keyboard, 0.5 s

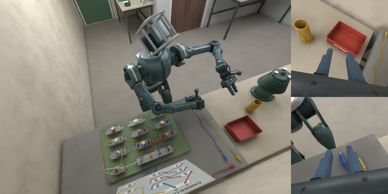R 293 935 660, -12 65 75, 99 0 16, 30. L 587 800 592, 49 65 -57, -76 0 -65, 30. Base. Camera 1005, -7 80 59, 100 9 0

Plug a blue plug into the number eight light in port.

R> f24
